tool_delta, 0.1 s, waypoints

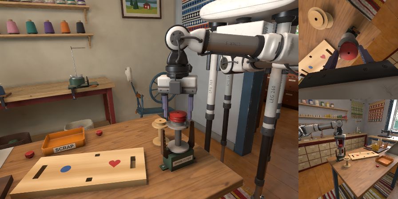R 80 201 469, 1 100 0, 94 -1 -33, 62. Base. Camera 385, -2 30 95, 100 5 0

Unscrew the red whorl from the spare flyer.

R501500500499500581500 B500500500
